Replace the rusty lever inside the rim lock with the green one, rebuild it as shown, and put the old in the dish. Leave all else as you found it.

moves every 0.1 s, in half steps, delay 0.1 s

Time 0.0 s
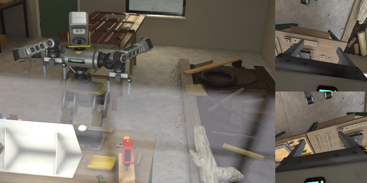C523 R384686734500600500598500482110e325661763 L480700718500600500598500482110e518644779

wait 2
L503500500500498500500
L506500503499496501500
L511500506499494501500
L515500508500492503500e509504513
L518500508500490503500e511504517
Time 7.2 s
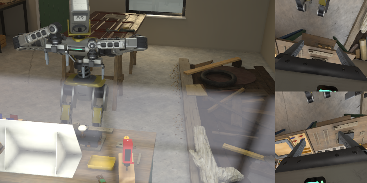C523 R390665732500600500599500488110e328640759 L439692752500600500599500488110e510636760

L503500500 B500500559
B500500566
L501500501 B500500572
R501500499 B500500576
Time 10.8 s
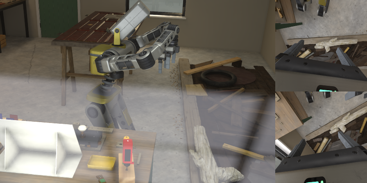C523 R558664742500600500537500593110e517640691 L551691795500600500537500593110e559636868

R503504494 B555498465
B556498464
B551499467
B541499473
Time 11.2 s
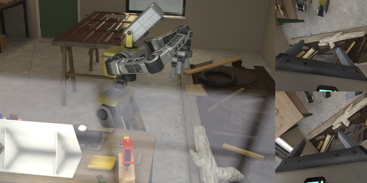C523 R574665722500600500547500588110e527640677 L573692776500600500547500588110e587636849

B526499483
R497498503 L497498503 B510500493
hold
hold
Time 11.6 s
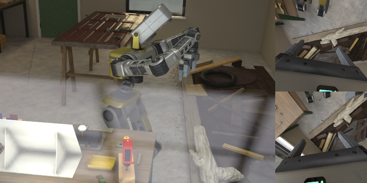C523 R580665714500600500551500586110e533640669 L582692768499600500551500586110e602636837

hold
hold
hold
hold
R487506477500510500460e474488478
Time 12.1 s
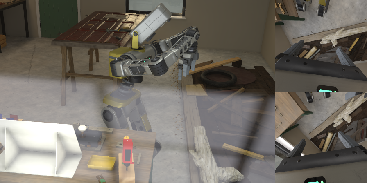C523 R580665715500600500551500586110e532640669 L581692768500600500550500586110e601636838

R472514449500522500460e449482457
R458522422500534500460e430498439
R448528406500542500466e422518433
R444530396500546500500e412526434
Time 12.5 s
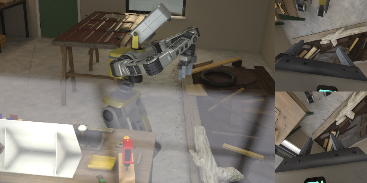C523 R575668705500600500563500578059e523639661 L581692768500600500550500586110e601636838

R442532393500546500500
R439532396501548501500
R437532397500552503500
R433532401499556501500
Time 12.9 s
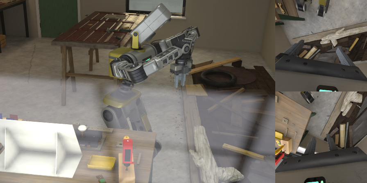C523 R562675683501600501586499551036e503645648 L581692768500600500550500586110e601636838

R426534408499562501500
R420534413500568500500
R415536418500572500500
R409538423499576501500
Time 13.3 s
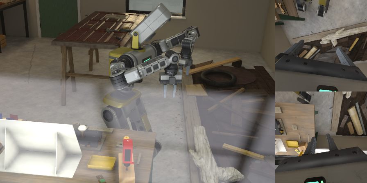C523 R546682662500600500600500508036e481652643 L581692768500600500550500586110e601636838

R405538430499580501500
R402538435500584500500
R397538442500588500500
R396538449499590501500
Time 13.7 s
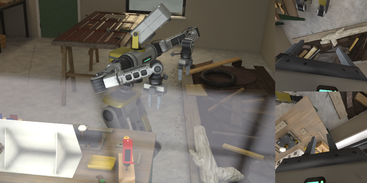C523 R526690647500600500586500450036e457658646 L581692768500600500550500586110e601636838

R396538452500592500500
R396542452500594500500e413516553 Le500498500
R396546449501594501500e423518555
R402550447500590500500e439512551
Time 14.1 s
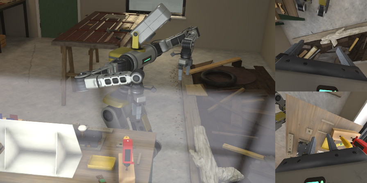C523 R503699636500600500534500406036e436661657 L581692768500600500550500586110e601636838

R405554441499588501500e450506546
R412558437499584501500e465502535
R420564432500578500500e482500519
R433572425500570500500e498504504
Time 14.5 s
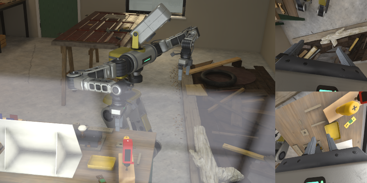C523 R482711624500600500469500405036e425663666 L581692768500600500550500586110e601636838

R444576421499564501500
R458580416499556501500
R468584415499548501500
R475582414499544501500
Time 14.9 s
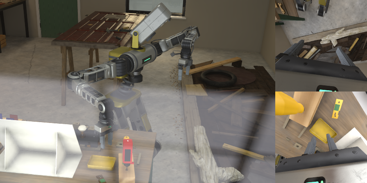C523 R469727607500600501427501431036e427663664 L581692768500600500550500586110e601635838

R478576420499540499500
R485558437499530499500
R490540457497520500500
R498520477
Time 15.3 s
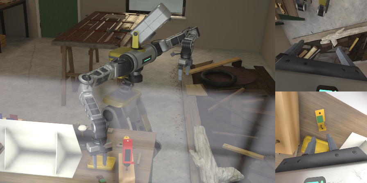C523 R464743591500600501410501456036e440663654 L581692768500600500550500586110e601635838

hold
hold
R503500500500500500500
hold
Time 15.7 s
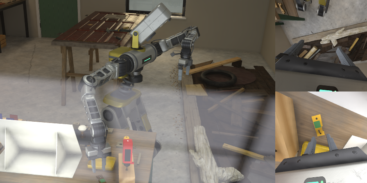C523 R463746588500600500409500459036e444663652 L581692768500600500550500586110e601635838

hold
hold
R503522500
R503542500
R501542499
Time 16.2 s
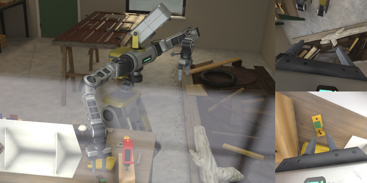C523 R463747588500600500409500459036e445663651 L581692768500600500550500586110e601635838

R501530499
R500516500
hold
hold
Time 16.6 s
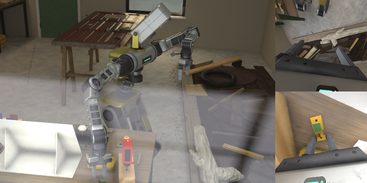C523 R464754588500600500409500459036e449664649 L581692768500600500550500586110e601635838

hold
R501500499500500500464
hold
R500500500
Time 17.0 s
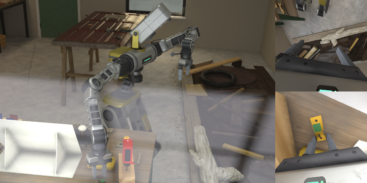C523 R464754588500600500409500459030e449664649 L581692768500600500550500586110e601635838

hold
R500488500
R501466501
R501450513500512500500
